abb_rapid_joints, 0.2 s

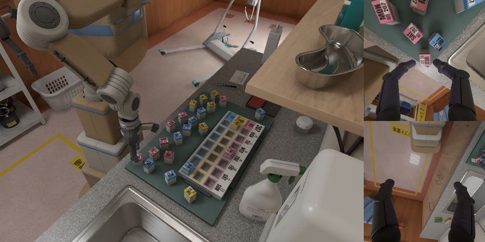R joints 116 -6 -89 100 -84 25 108, 284 -13 1274, 0 0 -100, 0 100 0, 126, tips 0 -74 146, 0 74 147. L joints 90 -19 140 118 43 -20 26, 256 339 989, -1 0 -100, 90 43 -1, 37, tips 0 27 146, 0 -27 147. Torso joints 742. Base. Camera 671 660 1640, -67 -25 -70, -35 94 1
T_ROB_R: MoveAbsJ [116.2,-6.3,-88.7,99.8,-83.6,25.3,107.8], vmax, fine, tool0;
T_ROB_R: g_MoveTo 126.1;
T_ROB_R: Set_thumb [0.0,-74.4,146.1];
T_ROB_R: Set_index [0.0,73.6,146.7];
T_ROB_L: MoveAbsJ [90.4,-19.3,140.1,117.8,43.3,-20.3,26.0], vmax, fine, tool0;
T_ROB_L: g_MoveTo 37.1;
T_ROB_L: Set_thumb [0.0,27.0,146.1];
T_ROB_L: Set_index [0.0,-26.8,147.0];
Set_torso [742.3];
Set_base [0.0,0.0,0.0];

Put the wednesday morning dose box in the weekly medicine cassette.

T_ROB_R: MoveAbsJ [116.1,-6.3,-88.8,99.9,-83.6,25.1,107.8], vmax, fine, tool0;
T_ROB_L: MoveAbsJ [90.3,-18.8,140.5,117.3,43.2,-20.3,24.9], vmax, fine, tool0;
T_ROB_L: g_MoveTo 37.6;
T_ROB_L: Set_index [0.0,-26.6,146.9];
